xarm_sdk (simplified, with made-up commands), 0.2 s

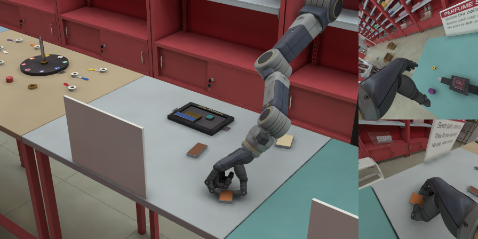R 761 -242 825, 43 15 -89, 34 -94 0, 19, tips 17 23 106, 17 70 107, 6 44 74, -10 40 66, -22 39 60. L 539 330 1088, 3 0 -100, -81 -58 -2, 96, tips 15 12 123, 21 -106 124, 4 -106 125, -13 -107 122, -28 -104 102. Base. Camera 1800 213 1695, -76 -43 -49, -49 87 -2
right.set_servo_cartesian([761.2, -242.0, 824.7, -179.9, -27.1, 19.6])
right.set_gripper_position(164)
right.move_thumb(16.7, 23.3, 106.5)
right.move_index(16.9, 69.9, 107.5)
right.move_middle(6.5, 43.8, 74.4)
right.move_ring(-9.9, 40.0, 65.9)
right.move_little(-21.6, 38.9, 59.8)
left.set_servo_cartesian([539.2, 330.0, 1088.3, -178.7, -1.2, -54.3])
left.set_gripper_position(850)
left.move_thumb(15.0, 12.0, 123.1)
left.move_index(21.1, -105.6, 124.2)
left.move_middle(4.0, -106.2, 125.3)
left.move_ring(-12.6, -106.9, 121.5)
left.move_little(-28.2, -104.4, 102.2)
base.move(0.0, 0.0, 0.0)

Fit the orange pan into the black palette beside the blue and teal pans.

right.set_servo_cartesian([761.0, -242.0, 824.7, -179.9, -27.1, 19.6])
right.set_gripper_position(149)
right.move_thumb(16.7, 22.7, 105.6)
right.move_index(16.9, 67.5, 106.7)
right.move_middle(6.5, 43.9, 74.5)
right.move_ring(-9.9, 40.0, 65.8)
right.move_little(-21.4, 38.8, 59.8)
left.set_servo_cartesian([539.4, 330.1, 1088.1, -178.8, -1.2, -54.3])
